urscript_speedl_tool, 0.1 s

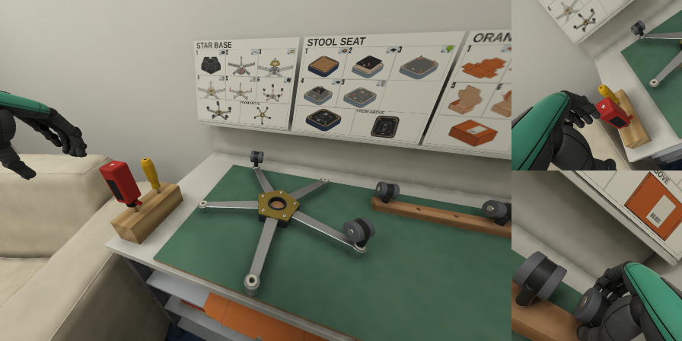R 789 357 319, 9 93 37, 30 -38 88, 49, tips 16 12 125, 21 76 126, 4 76 125, -13 76 122, -28 72 109. L -364 150 269, 1 100 -1, -20 -1 -98, 62, tips 15 -8 124, 21 -85 126, 4 -85 125, -12 -86 122, -27 -88 109. Base. Head 0 20. Camera 433, 0 54 84, 100 0 0

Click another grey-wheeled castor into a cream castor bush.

speedl(in_tool([0.001, 0.005, -0.012, 0.00, 0.00, 0.00]), a=5) # right
rq_move(169) # right
set_thumb([0.000, 0.000, 0.000]) # right
set_index([0.001, 0.000, -0.010]) # right
set_middle([0.000, 0.000, 0.000]) # right
set_ring([0.000, 0.000, 0.000]) # right
set_little([0.000, 0.000, 0.000]) # right
speedl(in_tool([0.000, 0.000, 0.000, 0.00, 0.00, 0.00]), a=5) # left
rq_move(91) # left
set_thumb([0.000, 0.000, 0.000]) # left
set_index([0.000, 0.000, 0.000]) # left
set_middle([0.000, 0.000, 0.000]) # left
set_ring([0.000, 0.000, 0.000]) # left
set_little([0.000, 0.000, 0.000]) # left
set_base([0.000, 0.000, 0.00])
set_head([0.00, 0.00])
